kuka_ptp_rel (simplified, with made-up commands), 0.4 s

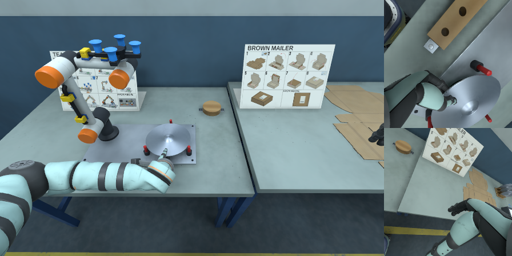R joints 43 134 -15 129 -88 90 -139, 337 -348 327, -28 19 -94, 78 -53 -34, 81, tips 13 -10 103, 18 89 104, 3 90 105. L joints 64 42 -79 113 42 -97 -56, 531 101 45, 99 -1 -11, 11 0 99, 0, tips 14 -36 104, 18 -45 105, 5 -45 104. Torso joints 203. Base. Head 0 36. Camera 171 -1 554, 69 0 -72, 0 -100 0

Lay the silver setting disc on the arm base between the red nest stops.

L: PTP_REL {A1 0.51, A2 0.02, A3 0.35, A4 -0.78, A5 3.20, A6 0.97, A7 -1.44}
